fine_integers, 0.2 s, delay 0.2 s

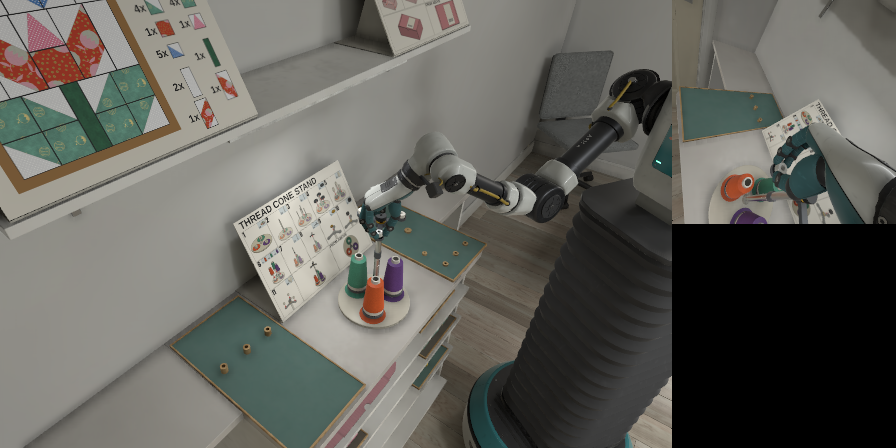R 650 -199 300, 0 0 -100, 95 -31 0, 9, tips 15 34 124, 24 56 125, 6 60 125, -10 43 56, -22 42 51. Base. Camera 1026 529 941, -28 -75 -61, -94 34 1
64952,-19874,30030,25378,18494,-4,854,1500,3431,12422,2417,5591,12531,575,5980,12515,-969,4295,5624,-2160,4154,5137,0,0,0

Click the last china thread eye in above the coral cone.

64954,-19897,29949,25374,18488,13,1727,1515,2906,12421,2418,6131,12541,627,6503,12516,-987,4238,5579,-2246,4154,5059,10,21,1
